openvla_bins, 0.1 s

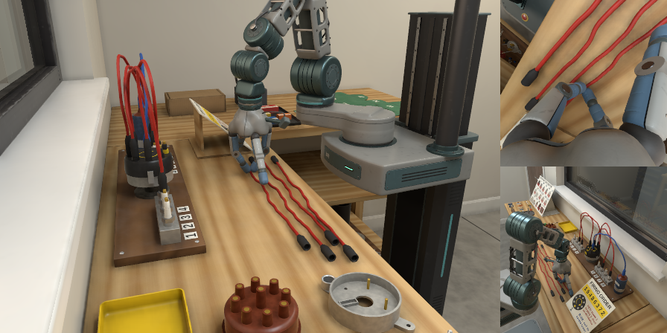R 1 -2 1128, 1 91 41, -97 11 -23, 0, tips 0 -7 160, 124 0 138, 0 9 160, -124 0 138. Base. Camera 1283, -2 -93 -36

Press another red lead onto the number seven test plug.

128 128 128 128 128 128 1 128 130 127 125 128 130 128 125 126 130 128 130 128 128 128
